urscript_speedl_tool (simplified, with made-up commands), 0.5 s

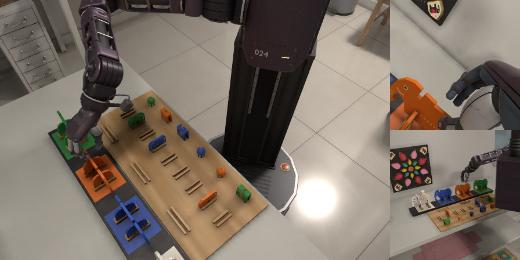R -261 611 416, 1 99 -12, -71 -8 -70, 23, tips 13 21 104, 19 57 105, 5 57 106, -8 34 52, -18 34 46. Base. Camera 1536, -1 79 62, 100 1 0

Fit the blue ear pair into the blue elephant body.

speedl(in_tool([0.016, -0.085, 0.011, -0.05, -0.09, -0.66]), a=5)
rq_move(186)
set_thumb([0.000, 0.000, 0.000])
set_index([0.000, 0.000, 0.000])
set_middle([0.000, 0.000, 0.000])
set_ring([0.000, 0.000, 0.005])
set_little([0.000, 0.000, 0.000])
set_base([0.000, 0.000, 0.000])
